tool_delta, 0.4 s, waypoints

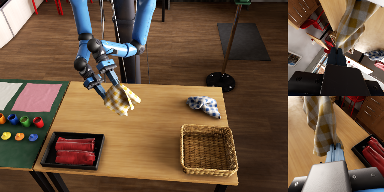R -251 980 963, 60 48 -64, -55 -34 -77, 3. L -174 876 954, 49 60 -63, 47 43 77, 4. Base. Camera 1156, -2 72 70, 100 3 0

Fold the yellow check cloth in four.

R503497516500513508499 L498496500500490507498 B500500500
